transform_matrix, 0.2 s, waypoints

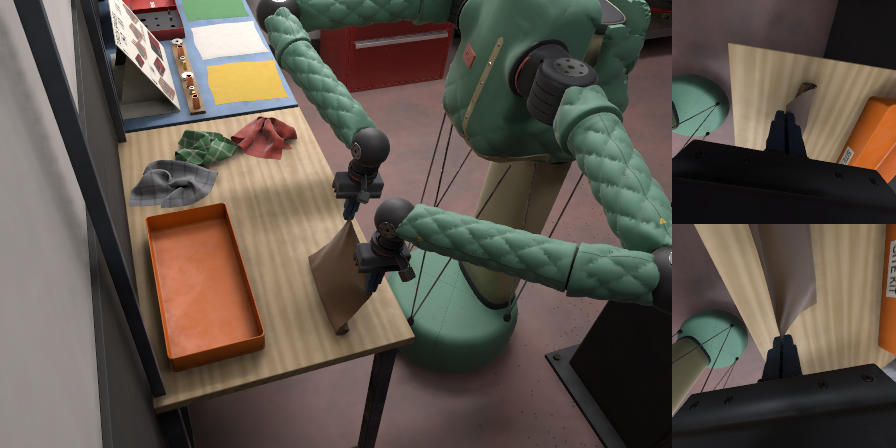R 570 226 987, 17 -2 -99, 98 -7 17, 2. L 591 444 977, 16 -1 -99, 99 -7 16, 2. Base. Camera 966 1176 2011, -25 -65 -72, -95 31 5
right matrix: 0.071 0.984 0.166 0.570 0.997 -0.069 -0.016 0.226 -0.005 0.167 -0.986 0.987; gripper: 0.002
left matrix: 0.070 0.985 0.157 0.591 0.998 -0.070 -0.006 0.444 0.005 0.157 -0.988 0.977; gripper: 0.002
base: 0.000 0.000 0.000

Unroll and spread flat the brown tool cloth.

right matrix: 0.070 0.980 0.187 0.557 0.998 -0.069 -0.016 0.226 -0.003 0.188 -0.982 0.977; gripper: 0.000
left matrix: 0.070 0.980 0.186 0.580 0.998 -0.069 -0.009 0.445 0.004 0.186 -0.983 0.967; gripper: 0.000
